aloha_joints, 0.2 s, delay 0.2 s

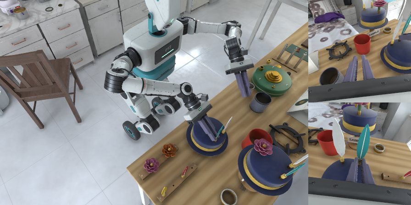R joints -48 141 48 111 -125 52 91, 633 -213 125, 82 -4 -57, -4 -100 0, 11. L joints 91 37 -71 104 -120 67 42, 618 60 181, 73 -38 -57, -46 -89 0, 15. Torso joints 232. Base. Camera 731 -712 970, -41 43 -81, 72 70 0
[1.593, 0.647, -1.234, 1.821, -2.087, 1.164, 0.735, 0.12, -0.844, 2.456, 0.840, 1.941, -2.186, 0.908, 1.585, 0.09, 0.232, 0.000, 0.000, 0.000]

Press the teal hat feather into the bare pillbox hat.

[1.594, 0.647, -1.233, 1.820, -2.086, 1.165, 0.734, 0.12, -0.838, 2.459, 0.838, 1.930, -2.147, 0.902, 1.557, 0.00, 0.232, 0.000, 0.000, 0.000]
